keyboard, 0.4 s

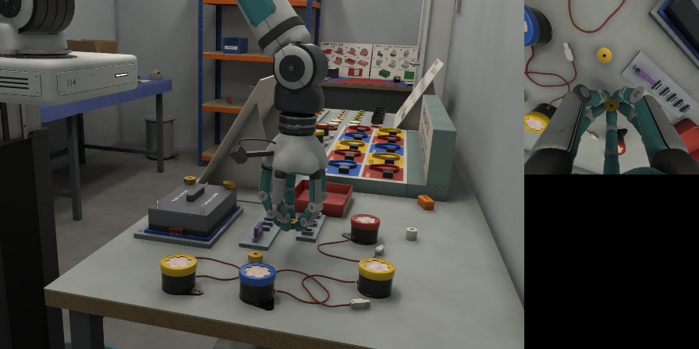R 60 309 807, -1 100 -1, 53 1 85, 20, tips 0 -18 145, 16 -5 146, 10 15 146, -11 15 145, -17 -6 145. Base. Camera 1168, 1 28 96, 100 -4 0

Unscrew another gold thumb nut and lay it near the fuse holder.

> d7 f35 s1 e4 x15
